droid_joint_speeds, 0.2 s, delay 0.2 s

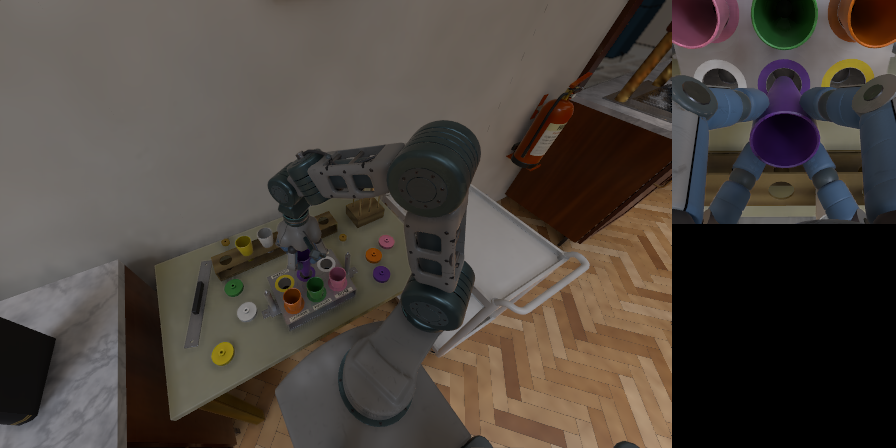R joints 72 -102 10 115 0 54 -15, 403 6 148, 0 0 -100, 72 69 0, 39, tips 0 -28 157, 29 0 157, 0 30 158, -29 0 157. Torso joints 583. Base. Camera 8 125 752, 57 -32 -76, -49 -87 0

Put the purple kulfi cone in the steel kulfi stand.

[-0.01, 0.02, 0.17, 0.10, 0.00, -0.27, -0.01, 0.85, 0.000, 0.000, 0.000, 0.000, 0.000, 0.000, 0.000, 0.000, 0.000, 0.000, 0.000, 0.000, 0.000, 0.000, 0.000, 0.00]
